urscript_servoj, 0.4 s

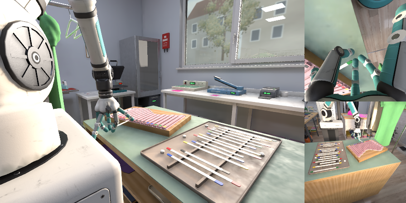R joints -53 31 113 -3 34 -50, 364 393 37, 5 1 -100, -27 96 0, 17, tips 0 -17 147, 113 -37 129, 10 13 147, -9 13 147, -112 -37 129. Torso joints 706. Base. Camera 100 -234 299, 62 75 -21, 77 -64 -2
servoj([-0.9255, 0.5454, 1.9714, -0.0541, 0.5860, -0.8767])
rq_move(228)
set_thumb([0.000, -0.017, 0.147])
set_index([0.113, -0.037, 0.129])
set_middle([0.010, 0.013, 0.147])
set_ring([-0.009, 0.013, 0.147])
set_little([-0.112, -0.037, 0.129])
set_torso([0.706])
set_base([0.000, 0.000, 0.0000])

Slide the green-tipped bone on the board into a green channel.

servoj([-0.8405, 0.6646, 1.7498, -0.0421, 0.6849, -0.9746])
set_index([0.112, -0.037, 0.129])
set_middle([0.009, 0.013, 0.147])
set_ring([-0.010, 0.013, 0.147])
set_base([0.000, 0.000, -0.0004])
